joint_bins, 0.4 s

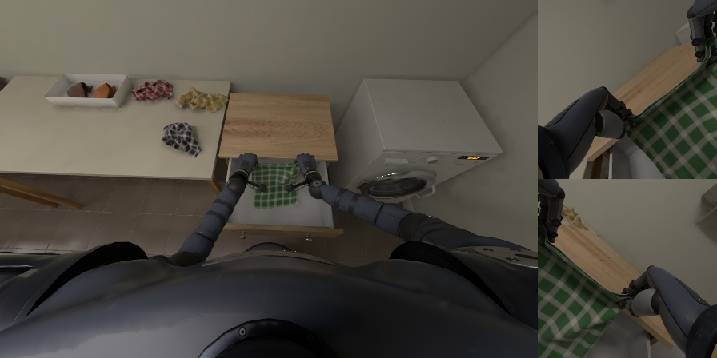R joints 22 31 -69 79 -52 -36 106, 550 -136 874, 49 9 -87, 85 16 50, 0, tips 15 40 125, 22 52 126, 2 48 125, -13 47 122, -28 49 109. L joints 2 2 -21 74 -33 -10 38, 554 66 871, 49 -12 -87, -84 21 -50, 0, tips 17 -40 124, 21 -52 126, 3 -47 125, -12 -47 122, -28 -49 110. Torso joints 915. Base. Head 0 64. Camera 112 0 1605, 44 0 -90, 0 -100 0

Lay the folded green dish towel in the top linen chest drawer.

129 117 131 104 110 138 145 0 128 128 128 128 128 128 128 128 128 128 128 128 128 128 128 136 117 141 103 119 145 126 0 128 128 128 128 128 128 128 128 128 128 128 128 128 128 128 128 128 128 128 128 128
